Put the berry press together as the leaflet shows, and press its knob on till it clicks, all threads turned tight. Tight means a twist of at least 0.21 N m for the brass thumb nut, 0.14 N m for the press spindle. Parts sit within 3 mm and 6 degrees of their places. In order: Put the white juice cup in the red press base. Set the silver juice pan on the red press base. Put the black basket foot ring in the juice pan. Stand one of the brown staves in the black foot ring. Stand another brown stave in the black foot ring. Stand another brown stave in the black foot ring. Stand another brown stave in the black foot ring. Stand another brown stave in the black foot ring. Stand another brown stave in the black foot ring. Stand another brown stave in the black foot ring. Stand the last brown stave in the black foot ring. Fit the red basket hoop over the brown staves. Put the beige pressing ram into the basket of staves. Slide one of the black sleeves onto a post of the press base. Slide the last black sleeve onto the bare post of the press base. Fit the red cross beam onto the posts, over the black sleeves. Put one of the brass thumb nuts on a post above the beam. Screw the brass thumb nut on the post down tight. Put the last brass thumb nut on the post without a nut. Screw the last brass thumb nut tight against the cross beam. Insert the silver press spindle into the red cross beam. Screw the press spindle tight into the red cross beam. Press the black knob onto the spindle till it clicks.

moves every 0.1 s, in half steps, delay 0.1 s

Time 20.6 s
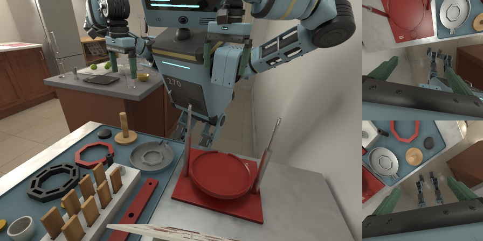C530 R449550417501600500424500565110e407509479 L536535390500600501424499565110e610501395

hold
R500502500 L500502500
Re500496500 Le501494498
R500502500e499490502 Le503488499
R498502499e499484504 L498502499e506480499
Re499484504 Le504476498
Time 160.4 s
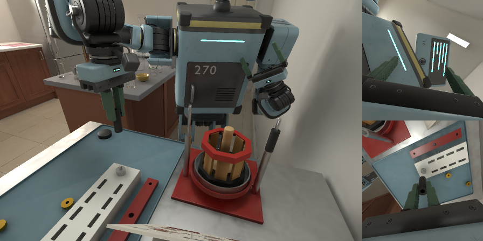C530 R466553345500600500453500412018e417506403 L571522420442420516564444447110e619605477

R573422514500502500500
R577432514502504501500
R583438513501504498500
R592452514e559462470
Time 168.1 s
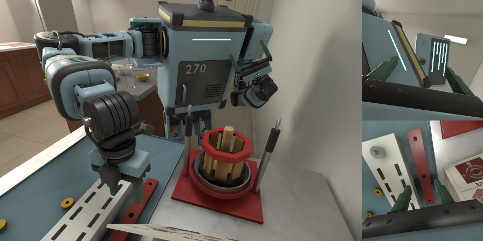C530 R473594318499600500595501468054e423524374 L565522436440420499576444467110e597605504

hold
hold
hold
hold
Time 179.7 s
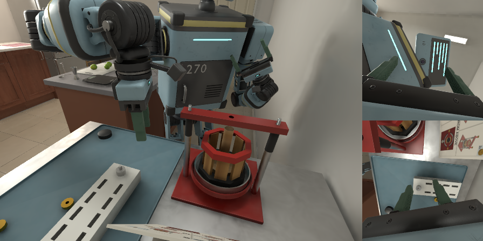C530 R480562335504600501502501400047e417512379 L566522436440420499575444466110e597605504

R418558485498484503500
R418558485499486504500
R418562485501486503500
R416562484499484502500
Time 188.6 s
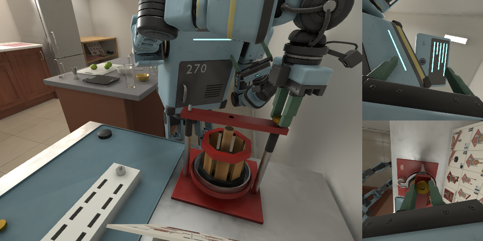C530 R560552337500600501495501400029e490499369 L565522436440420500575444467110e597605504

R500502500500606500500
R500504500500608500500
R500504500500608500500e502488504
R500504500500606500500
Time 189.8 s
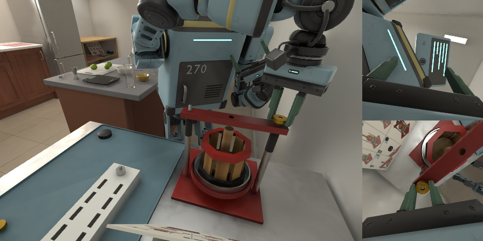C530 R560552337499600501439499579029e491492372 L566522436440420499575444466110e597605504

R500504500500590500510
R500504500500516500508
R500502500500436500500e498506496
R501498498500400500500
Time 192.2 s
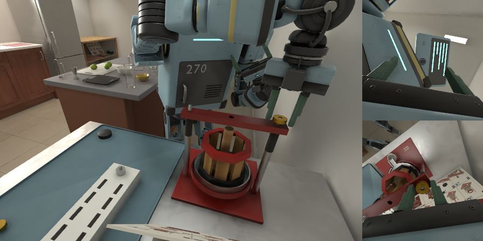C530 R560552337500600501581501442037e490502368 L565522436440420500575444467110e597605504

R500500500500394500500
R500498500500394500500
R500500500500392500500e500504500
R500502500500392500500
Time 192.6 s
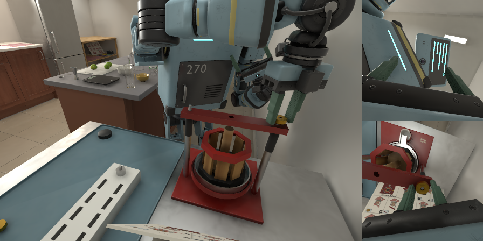C530 R560552337499600501596500529037e490504367 L566522436440420499575444466110e597605504

R500500500500402500500
R500502500500438500500
hold
hold
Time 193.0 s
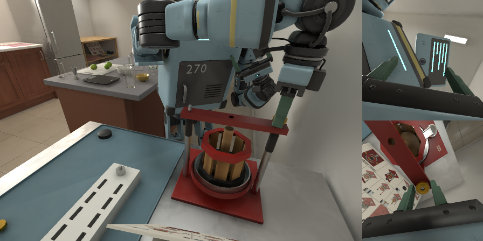C530 R560552337499600501556500583037e490506367 L566522436440420499575444466110e597605504

hold
R500500500500546500481e499492502
R500500500500590500500
R500500500500604500500
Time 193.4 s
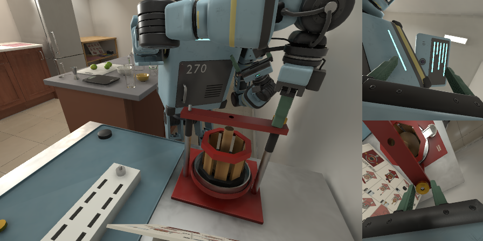C530 R560552337499600501559500580037e490505367 L566522436440420499575444466110e597605504

R500500500500608500500e501490503
R500500500500610500500
R500500500500608500500
R500500500500606500500e501490503
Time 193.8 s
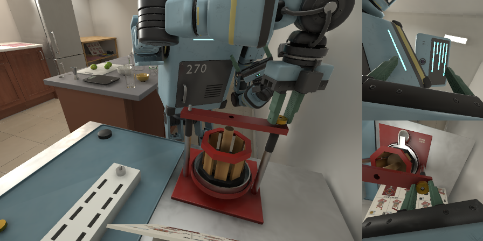C530 R560552337499600501599500513027e490503368 L566522436440420500575444467110e597605504

R500500500500606500500
R500500500500608500500
R500500500500608500500e501490503
R500500500500608500500
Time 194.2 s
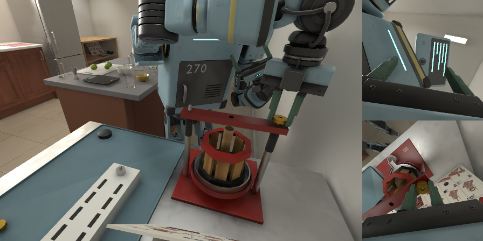C530 R560552337500600501571501430027e489502368 L566522436440420499575444466110e597605504

R500500500500608500500
R500500500500606500500e502488504
R500500500500608500500
R500500500500608500500
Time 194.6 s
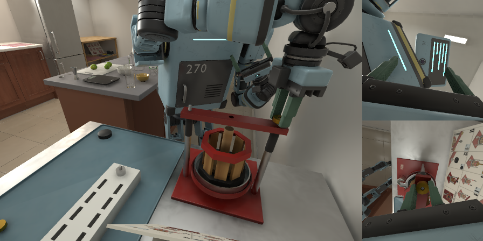C530 R560552337500600501497501400027e490500369 L565522436440420499575444466110e597605504

R500500500500606500500e502488504
R500500500500606500500
R500500500500606500500
R500500500500608500500e504486505
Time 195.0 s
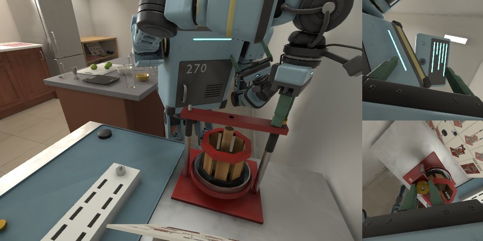C530 R560552337500600501433500426027e490498370 L565522436440420499575444466110e597605504

R500500500500608500500
R500500500500608500500
R500500500500608500500e505484506
R500500500500606500500
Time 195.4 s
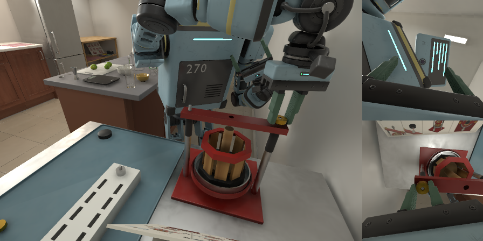C530 R560552337500600500400500499027e490495371 L566522436440420499575444466110e597605504

R500500500500608500500
R500500500500608500500e506484509
R500500500500608500500
R500500500500606500500
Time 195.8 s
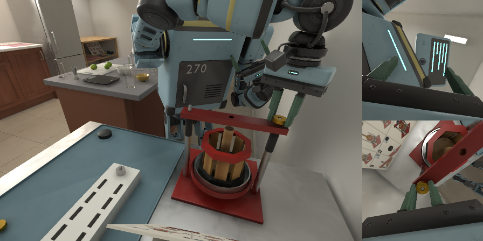C530 R560552337500600500439499579027e491492372 L565522436440420500575444467110e597605504

R500500500500592500510e507486507
R500500500500518500500
R500500500500436500500
R500500500500400500500e494514491
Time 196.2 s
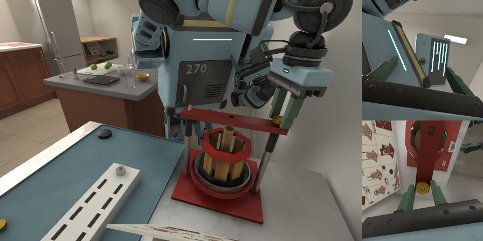C530 R560552337499600500492500600036e492490373 L566523436440420499576444466110e597605504

R500500500500392500500
R500500500500392500500e497512493
R500500500500394500500
R500498500500392500500
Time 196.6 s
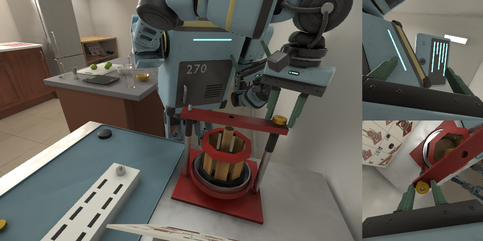C530 R560552337500600500427499568037e491493372 L566522436440420499575444466110e597605504

R498502499502392501500e499514494
R501500498500392500500
R502500501500392500500
R499502502500392500500e498510496
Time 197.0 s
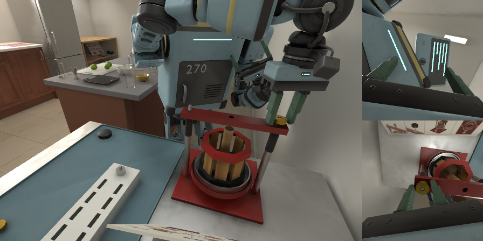C530 R560552337500600501401500483037e490496370 L566522436440420499575444466110e597605504

R500500500500394500500
R500498500500394500500
R498504499500392500500e499510494
R499500497500392500500
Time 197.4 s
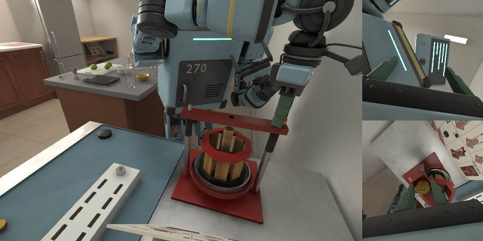C530 R560552338500600501445501417037e490499369 L566522436440420499575444466110e597605504

R500498500500392500500
R502500501500394500500e499508497
R500502500500392500500
R500500500500392500500
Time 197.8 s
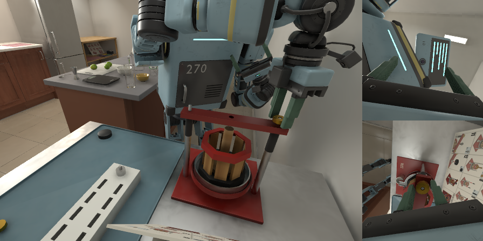C530 R560552337500600501513501401037e490501368 L566522436440420500575444467110e597605504

R500498500498394499500e498504499
R500500500500392500500
R500500500500394500500
R500504500500394500500e499508497
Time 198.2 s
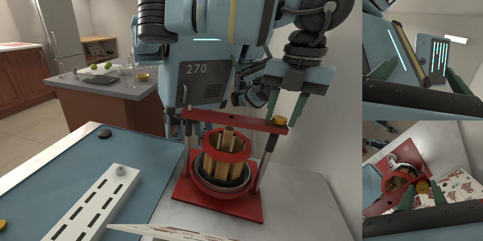C530 R560552337500600501581500442037e490502368 L565522436440420500575443467110e597605504

R500500500500392500500
R500498500500392500500
R500500500500392500500e498504499
R500500500500392500500
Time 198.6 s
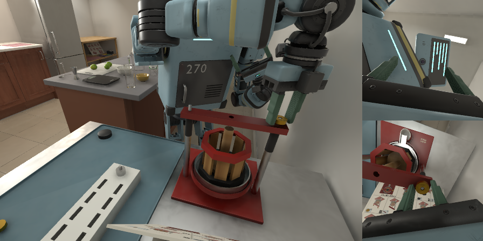C530 R560552337499600501598500519037e490505367 L566522436440420499575444466110e597605504

R500500500500400500500
R500500500500438500500
hold
hold
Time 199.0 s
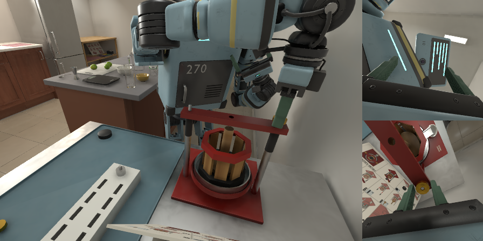C530 R560552337499600501556500583037e490506367 L566522436440420499575444466110e597605504

hold
R500500500500546500480e499492502
R500500500500590500500
R500500500500606500500
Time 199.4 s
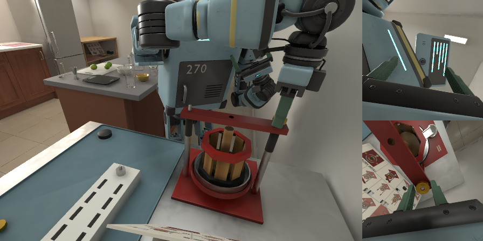C530 R560552337499600501559500581037e490505367 L566522436440420499575444466110e597605504

R500500500500608500500e498490503
R500500500500608500500
R500500500500608500500
R500500500500608500500e499492502
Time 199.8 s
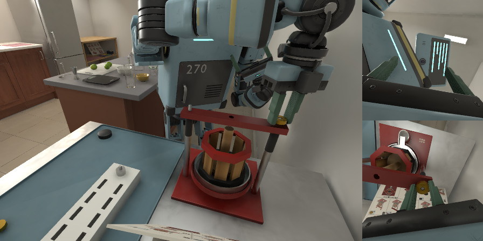C530 R560552337499600501600501504028e490504368 L566522436440420500575444467110e597605504

R500500500500608500500
R500500500500606500500
R500500500500606500500e499488504
R500500500500608500500
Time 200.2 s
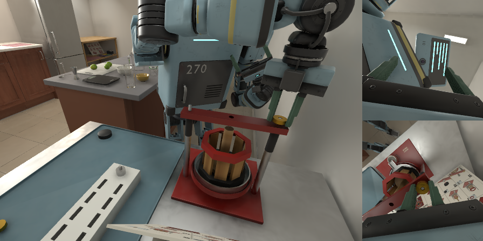C530 R560552337500600501578501437028e489503368 L566522436440420499575444466110e597605504

R500500500499608502500
R500500500500608500500e501490503
R500500500500606500500
R500500500500608500500
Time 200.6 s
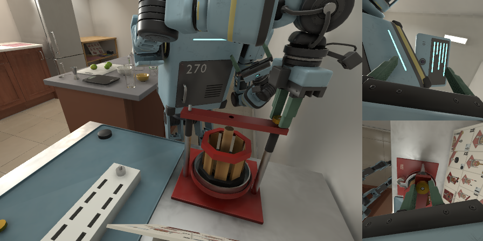C530 R560552337500600501497501400028e490500369 L566522436440420499575444466110e597605504

R500500500500608500500e502486504
R500500500500606500500
R500500500500606500500
R500500500500608500500e504486505
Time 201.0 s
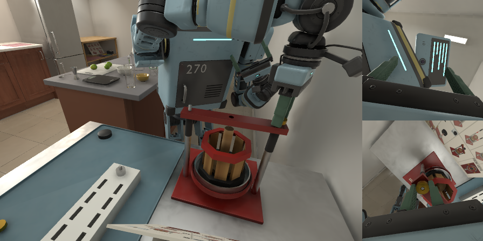C530 R560552337500600501425500434028e490498369 L566522436440420499575444466110e597605504

R500500500500608500500
R500500500500608500500
R500500500500608500500e505486506
R500500500500606500500
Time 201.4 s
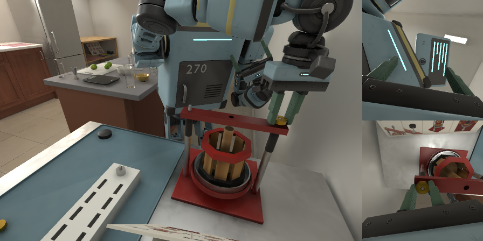C530 R560552337500600501400500509028e490495370 L566522436440420500575444467110e597605504

R500500500500608500500
R500500500500608500500e507484507
R500500500500608500500
R500500500500606500500
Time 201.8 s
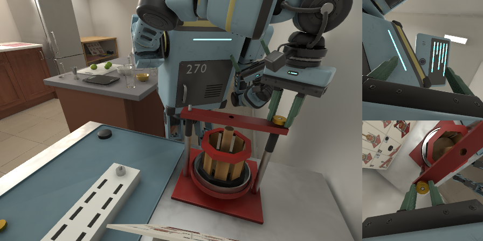C530 R560552337500600500431500572028e491492372 L566522436440420499575444466110e597605504

R500500500500592500510e506486509
R500500500500516500509
R500500500500436500500
R500502500502400501500e496516492
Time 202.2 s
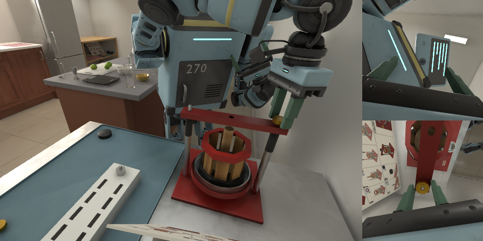C530 R560552337500600500486500599037e492490373 L566522436440420500575444467110e597605504

R501500498500392500500
R500500500500392500500e497512493
R500500500500394500500
R500500500500392500500
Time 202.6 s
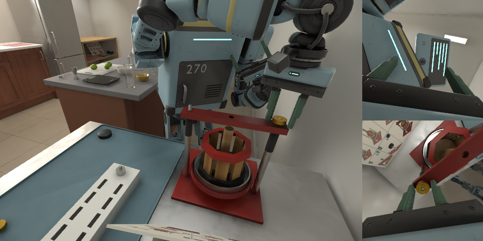C530 R560553337500600501420499560037e491493371 L566522436440420499575444466110e597605504

R498502499500392500500e495512494
R500500500500394500500
R500500500500392500500
R500500500500392500500e498510496
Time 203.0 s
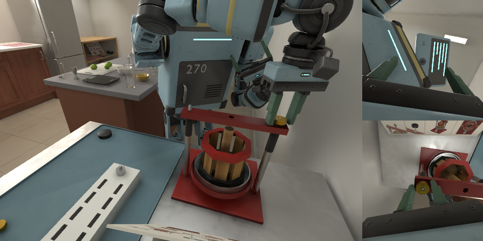C530 R560553337500600500401500483037e490496370 L566522436440420499575444466110e597605504

R500500500500394500500
R500500500500392500500
R500500500500392500500e499508497
R500500500500392500500
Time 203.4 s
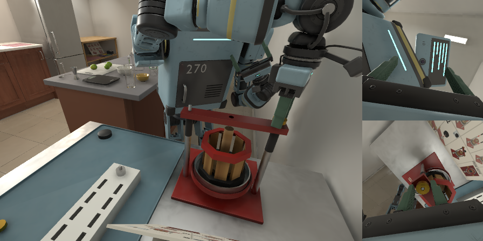C530 R560553337500600501445501417037e490499369 L566522436440420499575444467110e597605504

R500500500500394500500
R500502500500394500500e499508497
R500498500500392500500
R500498500500392500500
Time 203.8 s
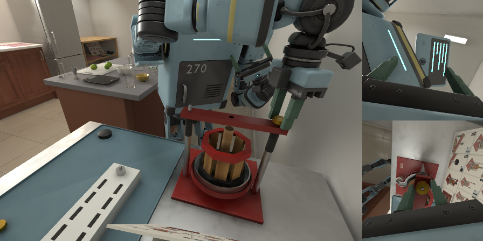C530 R560553337500600501523501403037e489501368 L566522436440420499575444466110e597605504

R500500500500392500500e501506498
R500502500500394500500
R500500500498394499500
R500502500498394499500e497504498
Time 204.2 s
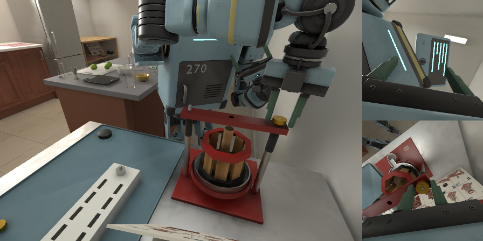C530 R560552337499600501587501451037e490503368 L566522436440420499575444466110e597605504

R500500500500392500500
R502498501500392500500
R500500500500392500500e501506498
R500502500500392500500
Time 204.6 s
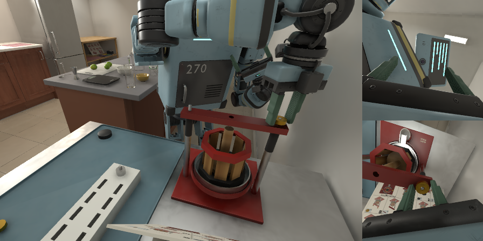C530 R560552337500600501598500519037e489505367 L565522436440420500575444467110e597605504

R500500500500402500500
R500500500500440500500
R500500500500478500500
hold
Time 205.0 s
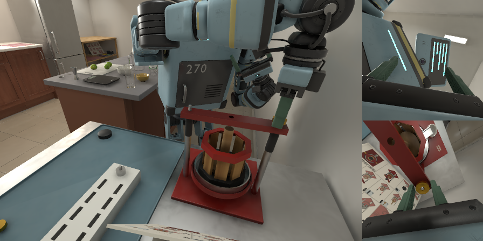C530 R560552337500600501557500582037e490506367 L566522436440420499575444466110e597605504

hold
R500500500500546500480e499492502
R500500500500592500500
R500498500500608500500
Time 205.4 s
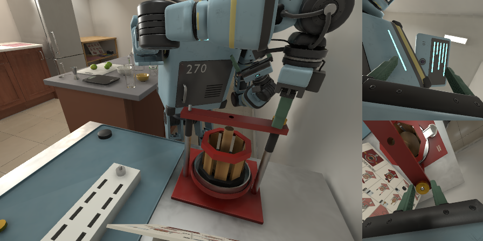C530 R560553337500600501559500581037e490506367 L566522436440420499575444466110e597605504

R500500500500608500500e499490502
R500498500500606500500
R500498500500608500500
R500498500500608500500e501490503
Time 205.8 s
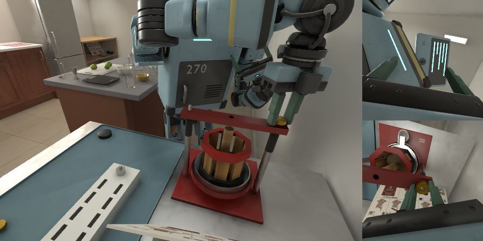C530 R560553337500600501600500504029e489504367 L566522436440420499575444466110e597605504

R500498500500608500500
R500498500500606500500
R500498500500606500500e502490504
R500498500500608500500
